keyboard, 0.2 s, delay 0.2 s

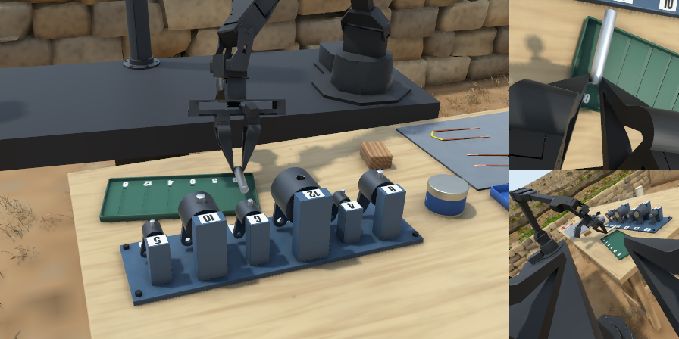R -437 283 878, 99 8 -14, -15 20 -97, 66. L -24 435 812, 2 92 -39, -99 -5 -16, 12. Camera 480, 0 48 88, 100 -1 0

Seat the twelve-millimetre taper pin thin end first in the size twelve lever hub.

L> d9 r21 s13 k6 q15 j8 x10
